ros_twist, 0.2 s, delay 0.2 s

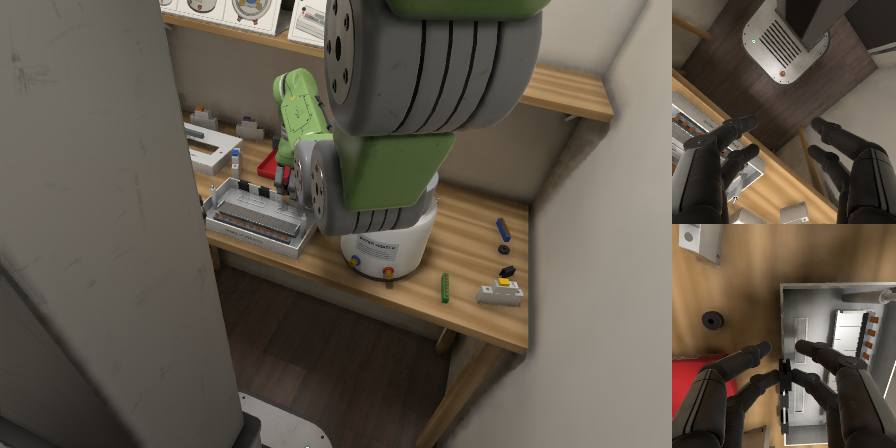R 497 87 839, -3 0 -100, -100 -1 3, 25, tips 19 -21 146, 18 20 147, -18 13 145, -18 -11 144. L 194 191 918, 0 0 -100, -71 71 0, 58, tips 18 37 146, 18 -37 147, -18 -37 146, -18 37 147. Base. Camera -196 -233 1442, 70 20 -68, 35 -93 8

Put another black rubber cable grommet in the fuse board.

right_twist: {linear: {x: 0.000, y: 0.003, z: -0.003}, angular: {x: -0.30, y: -0.05, z: -0.04}}
right_gripper: {position: 0.026}
right_thumb: {thumb_x: 0.000, thumb_y: 0.000, thumb_z: 0.000}
right_index: {index_x: 0.000, index_y: 0.000, index_z: 0.000}
right_middle: {middle_x: 0.000, middle_y: 0.000, middle_z: 0.000}
right_ring: {ring_x: 0.000, ring_y: 0.000, ring_z: 0.000}
left_twist: {linear: {x: 0.000, y: 0.000, z: 0.000}, angular: {x: 0.00, y: 0.00, z: 0.00}}
left_gripper: {position: 0.058}
left_thumb: {thumb_x: 0.000, thumb_y: 0.000, thumb_z: 0.000}
left_index: {index_x: 0.000, index_y: 0.000, index_z: 0.000}
left_middle: {middle_x: 0.000, middle_y: 0.000, middle_z: 0.000}
left_ring: {ring_x: 0.000, ring_y: 0.000, ring_z: 0.000}
cmd_vel: {linear: {x: 0.000, y: 0.000}, angular: {z: 0.00}}
